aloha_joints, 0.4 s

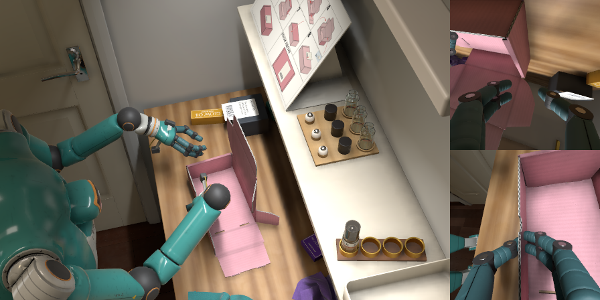R joints 44 -3 -9 79 36 -100 39, 461 40 43, -8 51 -86, 99 -8 -14, 0, tips 0 -9 144, 12 4 144, -12 5 144. L joints 17 21 -2 115 32 -64 -81, 531 204 121, 76 -34 -55, 26 94 -23, 42, tips 0 30 146, 12 -29 147, -12 -29 147. Torso joints 480. Base. Camera 208 -948 1595, 21 58 -79, 91 -40 -6
[0.297, 0.375, -0.029, 2.014, 0.555, -1.118, -1.411, 0.34, 0.000, 0.030, 0.146, 0.012, -0.029, 0.147, -0.012, -0.029, 0.147, 0.760, -0.044, -0.161, 1.376, 0.636, -1.754, 0.684, 0.00, 0.000, -0.009, 0.144, 0.012, 0.004, 0.144, -0.012, 0.005, 0.144, 0.480, 0.000, 0.000, 0.000]

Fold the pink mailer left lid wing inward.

[0.318, 0.494, 0.106, 1.885, 1.061, -1.079, -1.598, 0.44, 0.000, 0.038, 0.146, 0.012, -0.037, 0.147, -0.012, -0.037, 0.147, 0.752, -0.045, -0.170, 1.346, 0.622, -1.732, 0.674, 0.00, 0.000, 0.016, 0.131, 0.012, -0.012, 0.136, -0.012, -0.011, 0.137, 0.479, 0.000, 0.000, 0.000]
